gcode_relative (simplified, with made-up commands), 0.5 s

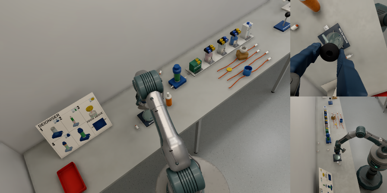R 357 -519 158, 0 0 -100, 0 100 0, 49. Base. Camera 3 253 1358, 25 -57 -79, -96 -22 -15

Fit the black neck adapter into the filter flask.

G91 G1 X0.4 Y0.3 Z-0.1 A0.0 B0.0 C0.0 S63.6
